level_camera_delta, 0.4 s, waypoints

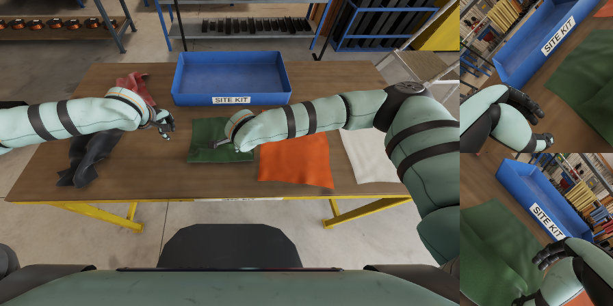R 22 477 334, 0 100 0, 0 0 100, 54, tips 12 6 105, 18 73 106, 3 72 105. L -195 454 349, 6 99 -9, -8 -9 -99, 23, tips 12 -22 104, 18 -57 105, 3 -57 105. Base. Head 0 55. Camera 557, 0 86 52, 100 0 0

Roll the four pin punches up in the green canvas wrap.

R477513487500500500501t500499500i500500500m500500500 L500500499500500500501t500500500i500500500m500500500 B500500500
